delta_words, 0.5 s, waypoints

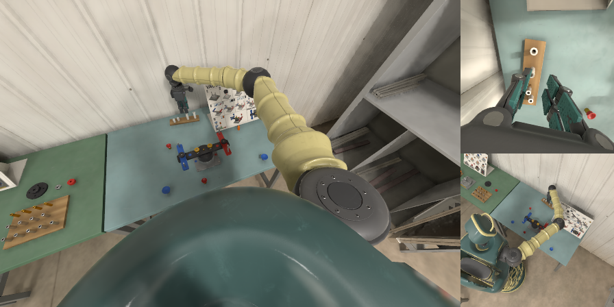R -304 684 805, 0 100 -1, 8 -1 -100, 32. Base. Head -33 57. Camera 804, 0 84 55, 100 0 0

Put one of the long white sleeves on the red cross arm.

R left 2 down 25 away 14 tipaway 1 ccw 6 B500500500 E500500
